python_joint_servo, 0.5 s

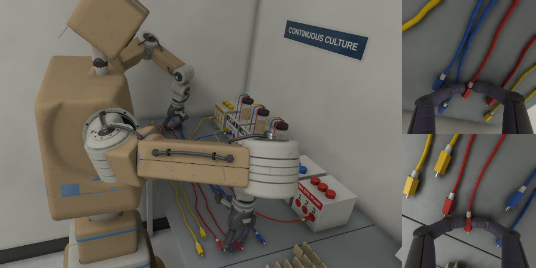R joints 109 43 -122 121 -66 0 137, 334 -295 -1, 0 0 -100, 89 46 1, 6, tips 0 -12 128, 0 11 128. L joints 113 48 -134 104 -73 3 164, 349 443 -1, -9 23 -97, -92 -38 0, 11, tips 0 14 129, 0 -14 130. Torso joints 423. Base. Camera 2 -783 635, 34 82 -46, 94 -34 7
right.servo_j([1.905, 0.757, -2.138, 2.109, -1.147, -0.007, 2.390])
right.gripper.move(0.006)
right.move_thumb(0.000, -0.012, 0.128)
right.move_index(0.000, 0.011, 0.128)
left.servo_j([1.978, 0.835, -2.332, 1.809, -1.279, 0.051, 2.861])
left.gripper.move(0.011)
left.move_thumb(0.000, 0.014, 0.129)
left.move_index(0.000, -0.014, 0.130)
torso.move(0.423)
base.move(0.000, 0.000, 0.000)

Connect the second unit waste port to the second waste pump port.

right.servo_j([1.954, 0.764, -2.113, 2.134, -1.182, 0.042, 2.410])
right.gripper.move(0.000)
right.move_thumb(0.000, 0.009, 0.112)
right.move_index(0.000, -0.020, 0.101)
left.servo_j([2.071, 0.838, -2.294, 1.866, -1.358, 0.107, 2.847])
left.gripper.move(0.000)
left.move_thumb(0.000, 0.010, 0.128)
left.move_index(0.000, -0.008, 0.127)
